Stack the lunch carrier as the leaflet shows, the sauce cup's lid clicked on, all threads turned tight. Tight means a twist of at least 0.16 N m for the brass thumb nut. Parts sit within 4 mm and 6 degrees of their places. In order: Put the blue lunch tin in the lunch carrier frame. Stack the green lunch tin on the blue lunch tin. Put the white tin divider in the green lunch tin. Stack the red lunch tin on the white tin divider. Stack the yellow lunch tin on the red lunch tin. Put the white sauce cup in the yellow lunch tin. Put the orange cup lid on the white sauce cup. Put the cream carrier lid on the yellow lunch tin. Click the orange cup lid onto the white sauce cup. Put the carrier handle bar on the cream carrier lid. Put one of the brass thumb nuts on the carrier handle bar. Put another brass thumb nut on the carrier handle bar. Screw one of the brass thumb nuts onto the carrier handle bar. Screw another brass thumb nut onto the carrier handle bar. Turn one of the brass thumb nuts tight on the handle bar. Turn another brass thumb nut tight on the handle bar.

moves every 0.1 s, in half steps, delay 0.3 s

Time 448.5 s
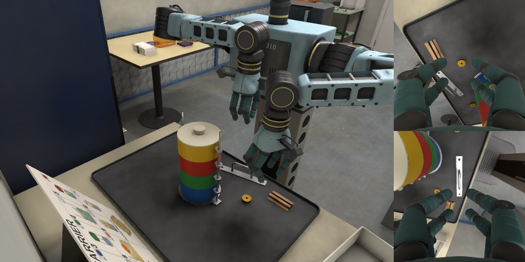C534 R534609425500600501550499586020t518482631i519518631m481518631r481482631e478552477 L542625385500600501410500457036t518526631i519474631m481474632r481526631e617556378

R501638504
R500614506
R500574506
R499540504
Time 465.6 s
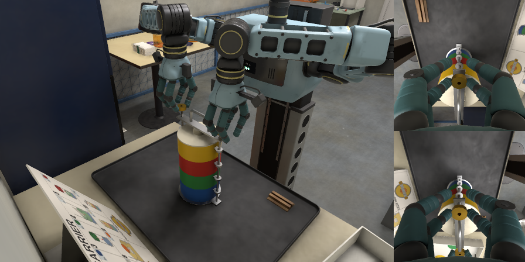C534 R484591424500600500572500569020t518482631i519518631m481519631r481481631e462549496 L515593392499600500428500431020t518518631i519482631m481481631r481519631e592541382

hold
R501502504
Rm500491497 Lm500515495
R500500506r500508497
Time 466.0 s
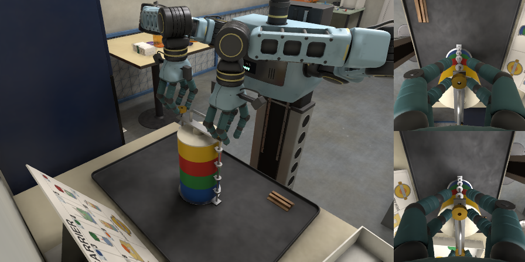C534 R484592424499600500572500569020t518482631i519518631m481519631r481481631e462549496 L516594392499600500428500431020t518518631i519482631m481481631r481519631e592542381

R498500505
R497500503 Lm500516495
R496500501m500491497r500509498
R497500499
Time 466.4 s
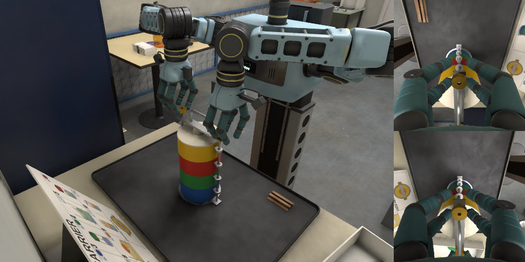C534 R484592424499600500572501569020t518482631i519518631m481519631r481481631e462549496 L516594392499600501428500431020t518518631i519482631m481481631r481519631e592542381

Rm500490497
R502500499 Lm500516494r500486496
Rr500509497
R501502502
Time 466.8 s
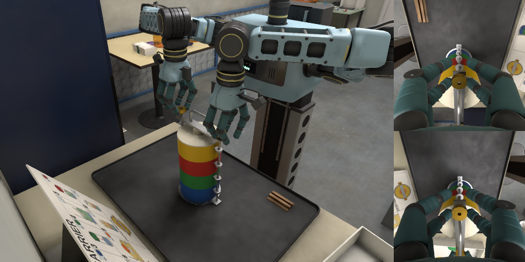C534 R484592424499600500572500569020t518482631i519518631m481519631r481481631e462549496 L516594392499600501428500431020t518518631i519482631m481481631r481519631e592542381

R501502504r500510497
Lr500486495
hold
hold
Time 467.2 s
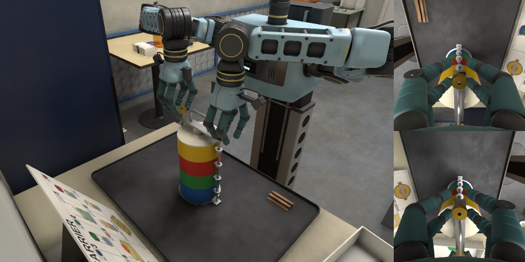C534 R484592424499600500572501569020t518482631i519518631m481519631r481481631e462549496 L516594392499600501428500431020t518518631i519482631m481482631r481519631e592542381

R501502502m500489496
R501506502
R501508502 Lr500485495
R501508502m500489497
R501508502r500511497 Lm500517494
hold
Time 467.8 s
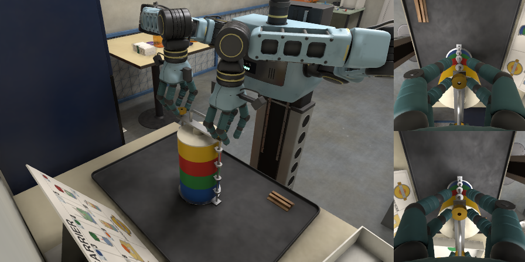C534 R484593424499600500572501569020t518482631i519518631m481519631r481481631e462550496 L516594392499600501428500431020t518518631i519482631m481482631r481519631e592542381

R499504503
hold
Rr500511496
Rm500488496
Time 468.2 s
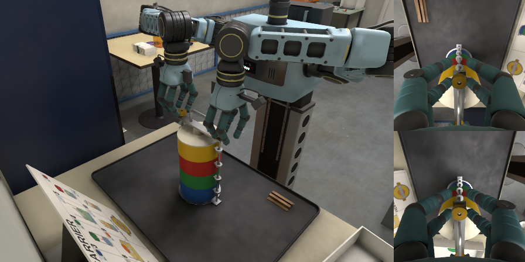C534 R484594424499600500572501569020t518482631i519518631m481519631r481481631e462550496 L516594392499600501428500431020t518518631i519482631m481482631r481519631e592542381

hold
Lr500485494
Rt500494500i500507500m500495497r500504497 Lt500506500i500494500m500511495r500490495
Rt500493500m500496497r500503497 Lt500507500i500493500m500509495r500493496
Rm500498497r500502497 Lm500508495r500494496
Rt500498500m500498498r500501498 Lm500507496r500495497
Rm500499499r500500499 Lm500506497r500496498
Rm500500499r500499500 Lm500505498r500497499
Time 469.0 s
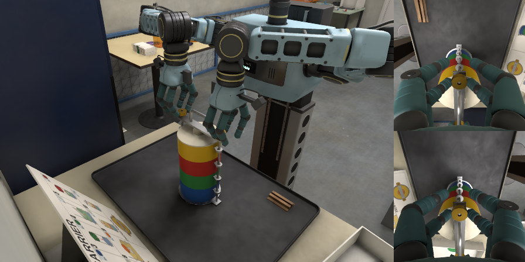C534 R484595424499600500572500569033t518475631i519524631m481520629r481481629e462550496 L516594392499600501428500431033t518525631i519475631m481481629r481519629e592542381

Rm500501500r500498501 Lm500504499r500498499
R501498502499500498500r500497501 Lm500503499r500499499
R501498502499494498500t500501500i500499500m500501501r500498501 L501498504499494498500r500499500
R497496499499460498500i500500501m500503501r500497501 L505498509499458498500m500502500r500500501
R493496492499420498500m500503501r500497501 L509498514499418498500m500501500r500501501
R493496488500388500500m500502501r500498501 L511498519500386500500m500500501e503478509
R494498483500372500500 L507498521500372500500m500499501r500501501
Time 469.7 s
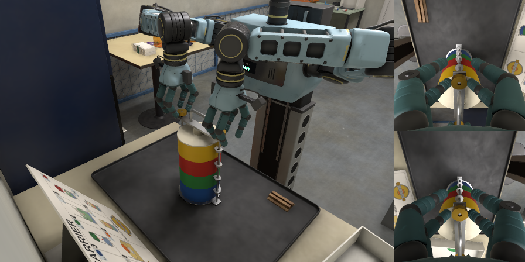C534 R484594424500600500569500573032t518476631i519524631m481522630r481478630e462551496 L516594392500600500431500427034t518525631i519475631m481480629r481520630e592541381

R498500482498366501500m500501501 L506498521500366500500r500501500
R500500483498370501500t500505500i500494499m500496500r500504500 L502498523500370500500t500494500i500505500m500504501r500496501
R502498487498404501500 L500498519500404500500m500503501
R502500493498442501500t500505500m500495500r500505500 L500498513500442500500t500494500i500505500m500499500
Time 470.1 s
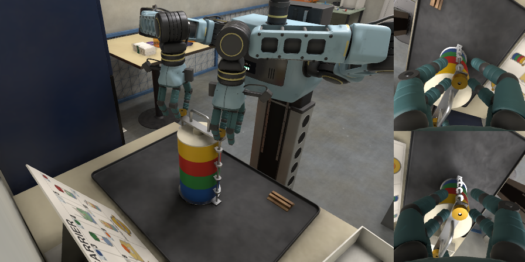C534 R483594421500600501512499599033t518476631i519525632m481524631r481476631e463552494 L517594395500600500488500401034t518525631i519475631m481479630r481522631e593538383

R502500499500474500500t500501500i500498500m500499500r500501500 Lt500497499i500505499m500505498r500495498
R501500502t500508497i500487495m500486495r500513495 L501500504t500491496i500515494m500517493r500483493
Rt500517492i500473487m500472487r500527487 Lt500499500i500502500m500503500r500496499
Rt500522488i500467480m500463479r500535480 Lt500502501i500498501
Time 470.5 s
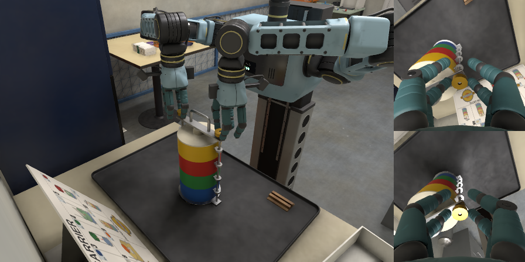C534 R483594419500600500471500596022t518481631i519519631m481522631r481479631e463553492 L517594396500600500529500404022t518518631i519480631m481480631r481521632e592536384

Rt500513494i500479488m500467483r500532484
Rt500490505i500515507m500499501r500500501 Lm500504500r500495499
Rt500488505i500516507m500499501r500500502
Rt500490504m500498501 Lr500494499
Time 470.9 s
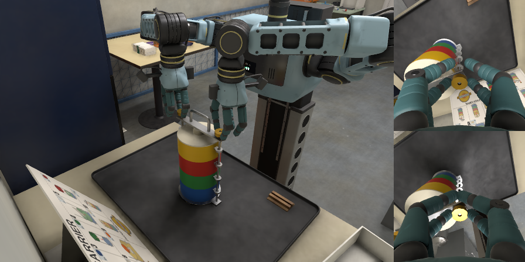C534 R483594419500600500470500595000t518492626i519503624m481519630r481482630e463553492 L517594396500600500531500405017t518517631i519484630m481480631r481521632e593536384

Lm500504499
R503500501m500496500r500503500 L503500503r500493498
Rm500495499 Lm500505498r500492498
Rt500501500r500504499
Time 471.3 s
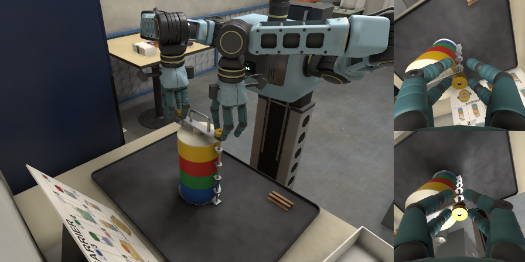C534 R483594419500600500470500595019t518482631i519516630m481521632r481480632e463553492 L517594397500600500531500405019t518518631i519482631m481480632r481521632e593536384

Rm500494499 Lm500506498r500492498
Rr500504499 Lr500491497
Rm500493498r500504499
Rr500505498 Lr500490497
R503500508500522500500 L501500497500522500500m500507498
R501500515500562500500m500492497 L503500490500562500500r500490497
R501498521500600500500r500505498 L501500485500600500500r500489497e497516491
R502498525500622500500m500492497r500506498 L500500481500624500500e495518491
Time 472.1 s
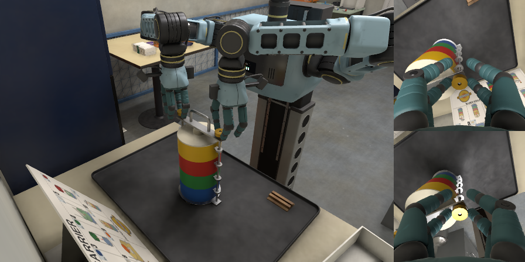C534 R483594420500600500472500596020t518482631i519518631m481520632r481481632e463553492 L517594396500600500529500404020t518518631i519482631m481480631r481520632e593536384

R506498523500632500500 L496500482499632498500m500508498r500489497
R508498523500636500500m500493498r500507498e495482517 L491500482500636500500r500489497
R512498521500638500500 L490500484500636500500
R516498520500638500500r500508498 L486500486498638501500m500510497r500488496
